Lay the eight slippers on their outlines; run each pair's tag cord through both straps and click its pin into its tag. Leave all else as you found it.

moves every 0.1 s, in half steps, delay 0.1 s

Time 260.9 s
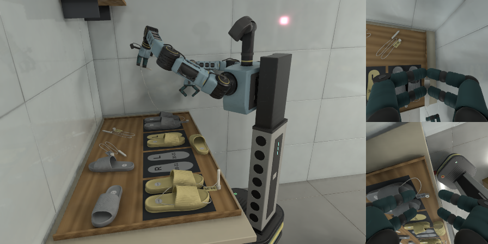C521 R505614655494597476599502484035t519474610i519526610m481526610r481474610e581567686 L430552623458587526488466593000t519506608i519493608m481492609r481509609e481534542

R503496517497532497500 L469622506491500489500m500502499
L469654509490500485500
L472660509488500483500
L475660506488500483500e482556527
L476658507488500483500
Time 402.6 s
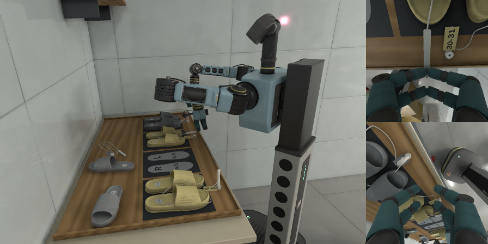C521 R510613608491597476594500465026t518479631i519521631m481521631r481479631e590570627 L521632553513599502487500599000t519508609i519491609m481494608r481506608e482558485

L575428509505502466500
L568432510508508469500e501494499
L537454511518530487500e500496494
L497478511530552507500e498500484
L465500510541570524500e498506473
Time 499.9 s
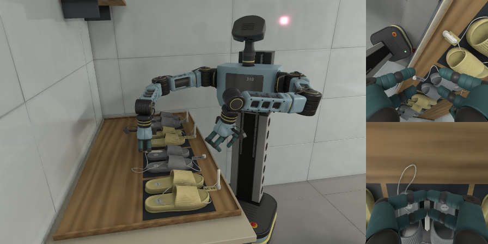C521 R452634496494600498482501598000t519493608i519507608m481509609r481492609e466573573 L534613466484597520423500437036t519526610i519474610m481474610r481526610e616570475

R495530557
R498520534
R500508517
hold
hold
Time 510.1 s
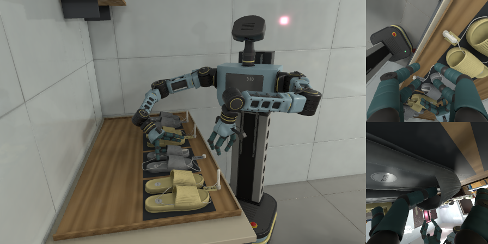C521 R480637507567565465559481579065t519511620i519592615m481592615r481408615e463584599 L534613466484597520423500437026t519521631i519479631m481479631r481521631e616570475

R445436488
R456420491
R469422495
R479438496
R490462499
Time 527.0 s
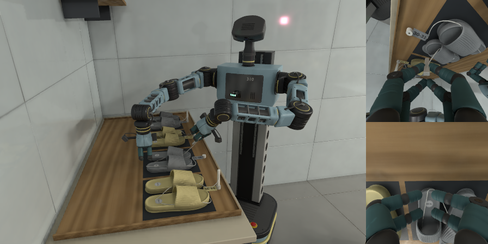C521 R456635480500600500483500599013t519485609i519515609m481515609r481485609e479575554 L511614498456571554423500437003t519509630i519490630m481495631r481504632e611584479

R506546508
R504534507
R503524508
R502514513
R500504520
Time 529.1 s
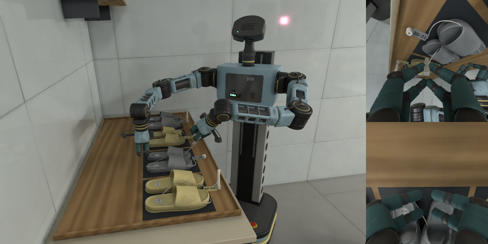C521 R451638495500600500483500599013t519485609i519515609m481515609r481485609e468577570 L511614498456571554423500437003t519509630i519490630m481495631r481504632e611584479

R542514429500500500500
R537518442
R528520460
R517524480
R507526493
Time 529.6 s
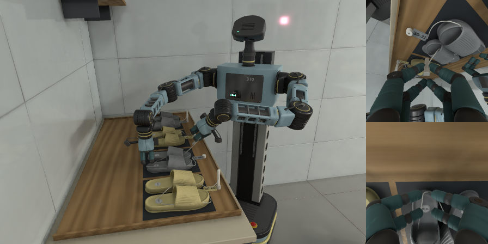C521 R458641482501600501483500599013t519485609i519515609m481515609r481485609e478578556 L511614498456571554423500437003t519509630i519490630m481495631r481504632e611584479

R503520500
hold
hold
hold
hold
R503500503
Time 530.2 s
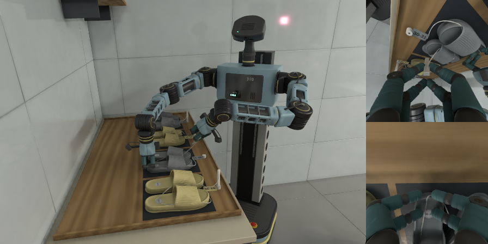C521 R458645481500600500483500599013t519485609i519515609m481515609r481485609e480580554 L511614498456571554423500437003t519509630i519490630m481495631r481504632e611584479

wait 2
R503474506500502500500
R504448516500504500500
R506426548500510500500
R512424585500516500500
R516426613500522500500
R519432624500524500500
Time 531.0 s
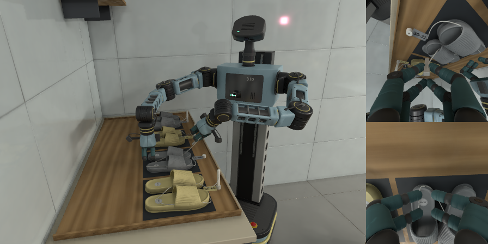C521 R459635487500600500488500599013t519485609i519515609m481515609r481485609e472577563 L511614498456571554423500437003t519509630i519490630m481495631r481504632e611585479

R516444610501520499500
R514458586501516499500
R511474552
hold
hold
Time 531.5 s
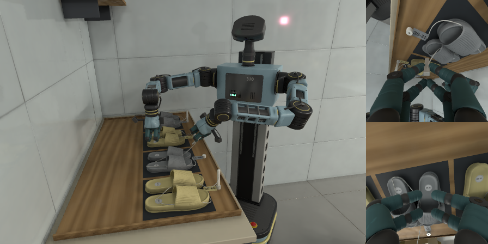C521 R462625507499600499501501600013t519485609i519515609m481515609r481485609e463573584 L511614498456571554423500437003t519509630i519490630m481495631r481504632e611585479

hold
hold
hold
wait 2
R501498499
hold
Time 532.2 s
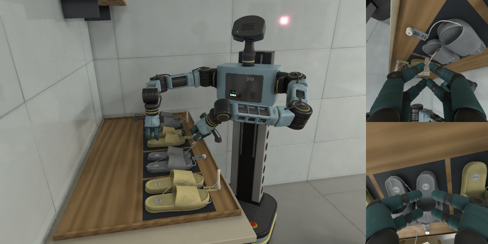C521 R462624508500600500502500600013t519485609i519515609m481515609r481485609e463573585 L511614498456571554423500437003t519509630i519490630m481495631r481504632e611584479

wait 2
Rt500500501i500501501
Rt500494508i500506508m500506508r500494508
Rt500480519i500521519m500521519r500479519
Rt500462521i500539522m500539522r500460522
Rt500458514i500541516m500541516r500459516
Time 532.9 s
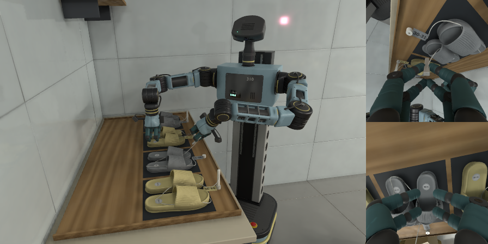C521 R462624508500600500502500600026t519478618i519521616m481521617r481480616e463573585 L511614498456571554423500437003t519509630i519490630m481495631r481504632e611584479

Ri500534505m500534505r500466505
Rt500484500
Rt500494499
hold
Rt500505500i500494500m500494500r500506500
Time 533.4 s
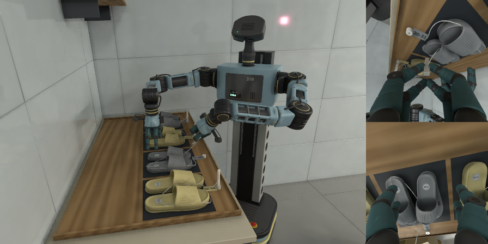C521 R462624508500600500502500600112t519435632i519564631m481565631r481436631e463573585 L511614498456571554423500437003t519509630i519490630m481495631r481504632e611584479

Rt500512500i500488500m500488500r500512500
Ri500488500m500488500r500512500
Rt500510500i500489500m500489500r500511500
Rt500510500i500489500m500489500r500511500
Rt500502500i500495501m500496501r500505501
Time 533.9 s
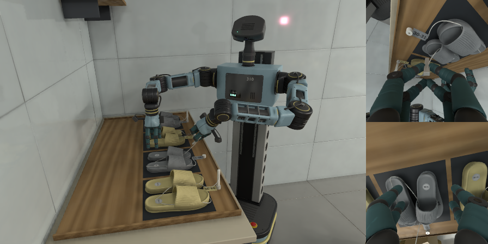C521 R462624508500600500502500600092t519446632i519554631m481554631r481446631e463573585 L511614498456571554423500437003t519509630i519490630m481495631r481504632e611584479

Rt500514500i500477500m500477500r500523500
Rt500503500i500496500m500496500r500504500
Rt500503499i500499499r500501499
Rt500499499
Rm500503499
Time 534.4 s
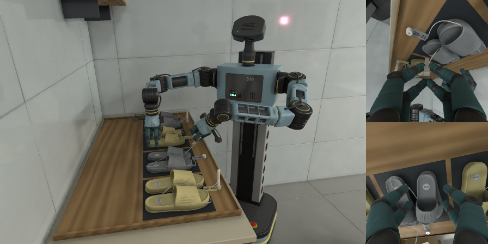C521 R462624508500600500502500600067t519456632i519540632m481540632r481460632e463573585 L511614498456571554423500437003t519509630i519490630m481495631r481504632e611584479

hold
hold
R503524503500502500500
R503552503e501512499
R503578503
R501588501
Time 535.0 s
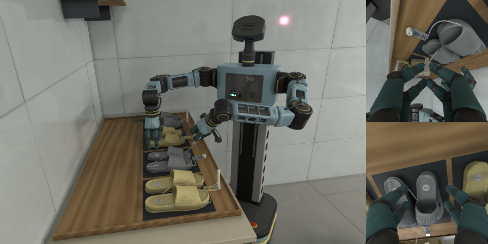C521 R462626508500600500502500600071t519457631i519544631m481543631r481456631e463574585 L511614498456571554423500437003t519509630i519490630m481495631r481504632e611584479

R501578501
R501558501
R503532503
hold
hold
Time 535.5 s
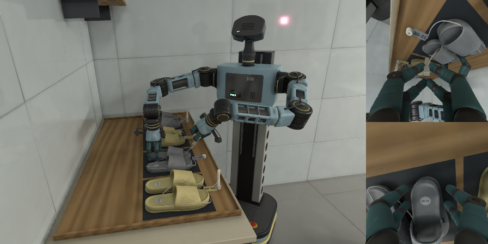C521 R462642508500600500503500600071t519457631i519544631m481543631r481456631e463579584 L511614498456571554423500437003t519509630i519490630m481495631r481504632e611584479

hold
hold
Rt500512500i500488500m500488500r500512500
hold
Rt500512500i500488500m500488500r500512500
Rt500512500i500488500m500497500r500503500
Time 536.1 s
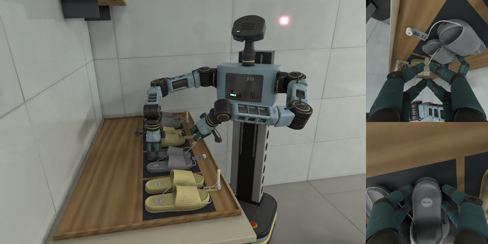C521 R462643508500600500503500600052t519467631i519535631m481536631r481463631e463579585 L511614498456571554423500437003t519509630i519490630m481495631r481504632e611584479

Rt500501500i500497500m500496500r500504500
Rt500505499i500491498m500487498r500512498
Rt500509497i500483496m500478496r500520496
Rt500512497i500482495m500477495r500522495
hold
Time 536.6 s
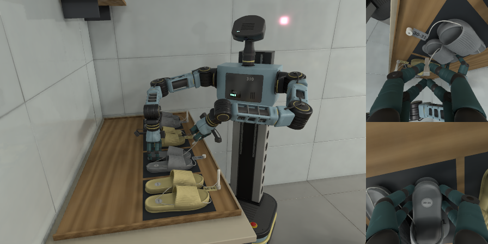C521 R462643508500600500503500600043t519471631i519530631m481535631r481465631e463579585 L511614498456571554423500437003t519509630i519490630m481495631r481504632e611584479

hold
R503480503500494503500
R504460504500490508500
R507442504500488517500
R509434503499490524500
R510430501499490530500
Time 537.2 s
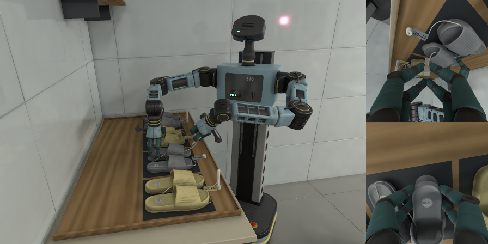C521 R462637509494600500498500600042t519471630i519529631m481535631r481465631e463577585 L511614498456571554423500437003t519509630i519490630m481495631r481504632e611584479

R510428498499490533500
R510432498499490530500
R510440498499492527500
R508460500499496518500
hold
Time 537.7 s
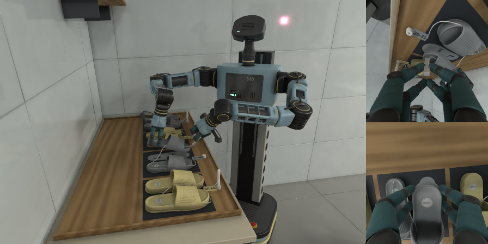C521 R463623508473596497491500600042t519471630i519529631m481535631r481465631e462572585 L511614498456571554423500437003t519509630i519490630m481495631r481504632e611584479

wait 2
R501498501
hold
R500506503501498496500 L504500507493500496500
R497524503501496487500 L506502517481500485500
R494542503503494480500 L509504528469500475500
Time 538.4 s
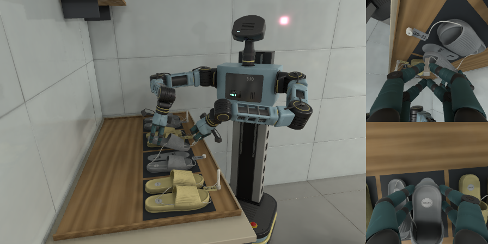C521 R463622508471596497490500600042t519471630i519529631m481535631r481465631e462571585 L511614498456572554423500437003t519509630i519490630m481495631r481504632e611584479

R492552503503494475500 L509506537461500468500
R490558504502494472500 L509508539457500464500
R492558503504494470500 L510508541456500462500
R492556503504494473500 L510508541454500464500
R494550503503494477500 L512508542454500464500
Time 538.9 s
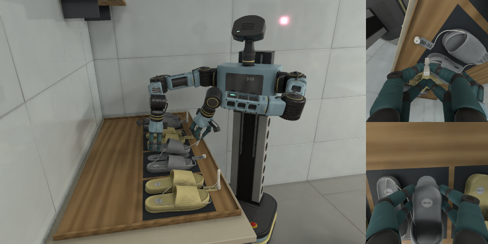C521 R461633509489599499486500599042t519471630i519529631m481535631r481465631e462575586 L513616505474591532423500437003t519509630i519490630m481495631r481504632e603574480

R497544503501496484500 L510508541456500465500
R500536503 L509508537461500468500
R501524501500498497500 L507506527471500475500
R501514501 L507502515483500486500
L506500506
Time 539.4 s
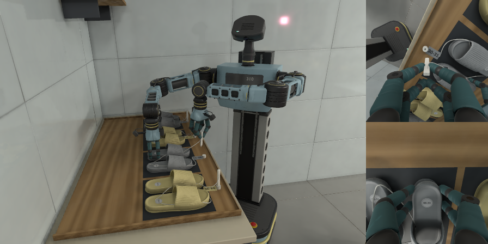C521 R460642509500600500483500599042t519471630i519529631m481535631r481465631e463579585 L515618512497600504423500436003t519509630i519490630m481495631r481504632e590565488

R503500500500500500500
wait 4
Rt500505499i500492498m500488498r500511498
Rt500499500i500501500m500501500r500501500
Rt500498500i500502500m500502500r500498500
Rt500496500i500504500m500504500r500496500
Rt500492500i500508500m500506500r500493500
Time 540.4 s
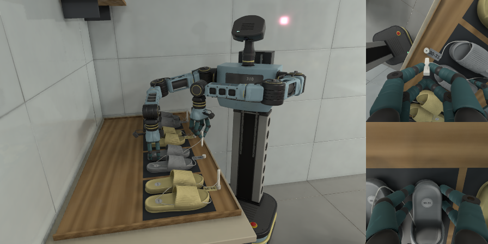C521 R460643509500600500483500599046t519469631i519531631m481537631r481464631e463579585 L515619512500600500423500437003t519509630i519490630m481495631r481504632e589564489

Rt500492500i500508500
Ri500505500m500501500r500499500
Rm500498500r500502500
hold
hold
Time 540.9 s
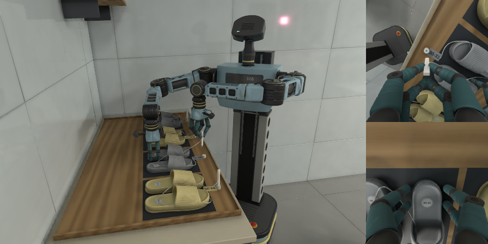C521 R460643509500600500483500599061t519461631i519539631m481540631r481460631e463579585 L515619512500600500423500436003t519509630i519490630m481495631r481504632e589564489

hold
R501478501
R501456501
R500430500
R499414501e496464499
R493392499e497460494
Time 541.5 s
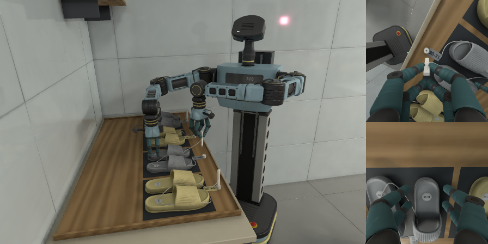C521 R460635509500600500483500599061t519461631i519539631m481539631r481461631e463577585 L515619512500600500423500437003t519509630i519490630m481495631r481504632e589564489

R490376499e498454490
R489368497
R490374499
R493396499
R494422500
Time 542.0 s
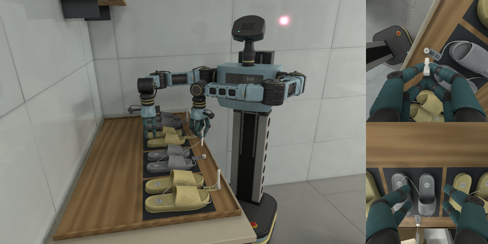C521 R457610508500600500483500599062t519461631i519539631m481539631r481461631e462568584 L515619512500600500423500436003t519509630i519490630m481495631r481504632e589564489

R497454500
hold
hold
hold
hold
L510520496501500499500
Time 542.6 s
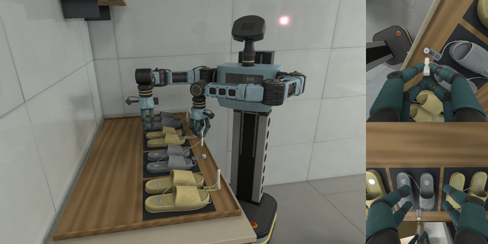C521 R456603508500600500483500599062t519461631i519539631m481539631r481461631e463565583 L515619512500600500423500437003t519509630i519490630m481495631r481504632e589564489

L515540490504500499500
L515552487
L511548491
L507530496
hold
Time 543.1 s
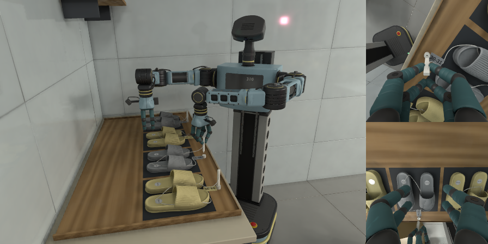C521 R457603508500600500483500599062t519461631i519539631m481539631r481461631e463565583 L517627511501600502423502436003t519509630i519490630m481495631r481504632e590568488

hold
hold
hold
L503500500
L504500499
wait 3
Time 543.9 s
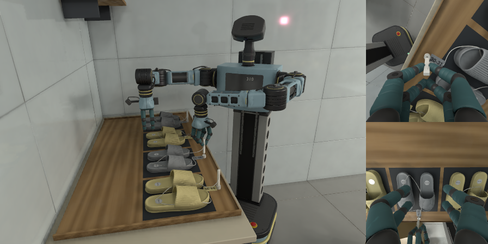C521 R456603508500600500483500599062t519461631i519539631m481539631r481461631e463565583 L517628510501600502423502436003t519509630i519490630m481495631r481504632e591569487

L503502503
L503508503
L503512503
L503514500
L503514500
L503514500
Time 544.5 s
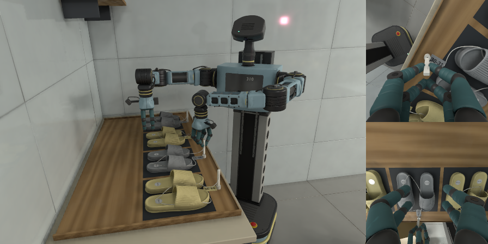C521 R456603508500600500483500599062t519461631i519539631m481539631r481461631e463565583 L517629510501600502423502437003t519509630i519490630m481495631r481504632e591569487

L503516500
L503518500
L503518500
hold
hold
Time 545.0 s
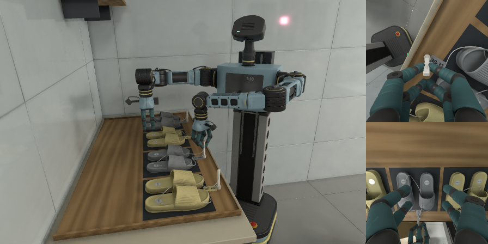C521 R457603508500600500483500599062t519461631i519539631m481539631r481461631e463565583 L517631510501600502423502437003t519509630i519490630m481495631r481504632e590570488

L503500500
L503492500
L503482500
L504476501
L504478501
L504486501500500500500
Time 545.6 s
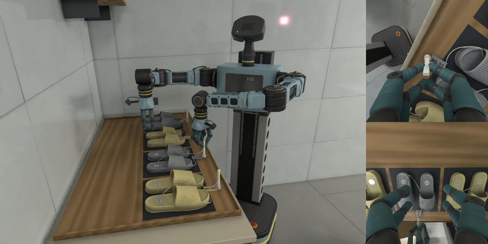C521 R456603508500600500483500599062t519461631i519539631m481539631r481461631e463565583 L517629510501600502423502437003t519509630i519490630m481495631r481504632e591569487

hold
L501498501
hold
hold
hold
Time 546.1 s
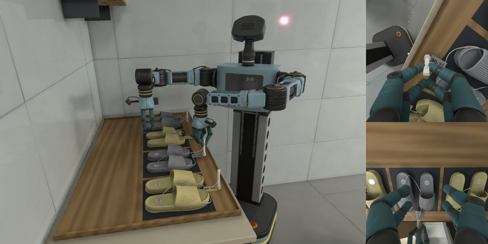C521 R456603508500600500483500599062t519461631i519539631m481539631r481461631e463565583 L517628510501600502423502436003t519509630i519490630m481495631r481504632e591569488

L503506500
L503512500
L503518500
L503518500
hold
L504506501
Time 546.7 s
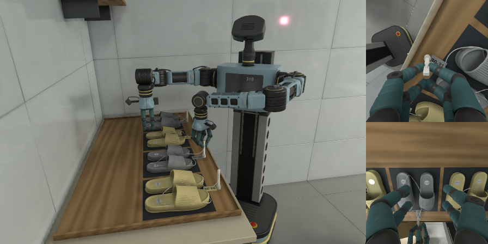C521 R456603508500600500483500599062t519461631i519539631m481539631r481461631e463565583 L517631510501600502423502437003t519509630i519490630m481495631r481504632e591570488

hold
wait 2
Lt500479488m500535473r500465473
Lt500486492i500525485m500525482r500475482
Lt500500499i500506496m500503495r500497495
Lt500510501i500491500m500486499r500514499
